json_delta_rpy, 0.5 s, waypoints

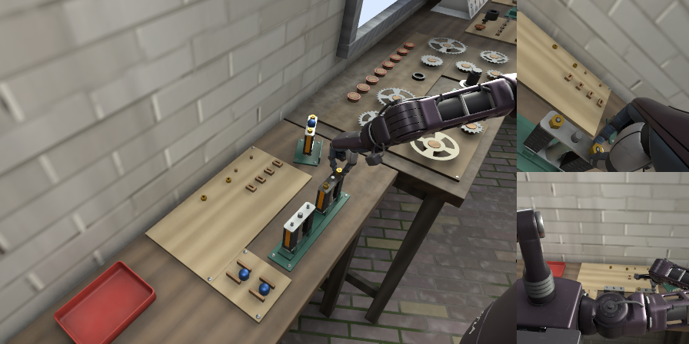R 436 -300 971, 1 0 -100, 100 -8 1, 2, tips 10 29 105, 15 49 106, 6 38 58, -9 35 52, -18 34 47. Base. Camera 223 276 1536, 44 -56 -70, -79 -62 1

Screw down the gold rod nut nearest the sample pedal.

{"arm": {"position": {"x": -0.3, "y": -0.2, "z": 0.1}, "grip": 0.11, "thumb": {"thumb_x": 4.3, "thumb_y": -4.0, "thumb_z": -0.8}, "index": {"index_x": -2.7, "index_y": 4.8, "index_z": -0.6}, "middle": {"middle_x": 0.0, "middle_y": -0.1, "middle_z": -0.8}, "ring": {"ring_x": -0.1, "ring_y": -0.1, "ring_z": 0.1}, "little": {"little_x": 0.4, "little_y": 0.0, "little_z": 0.1}}, "base": {"forward": 0.0, "left": -0.1, "turn_left": 0.0}}
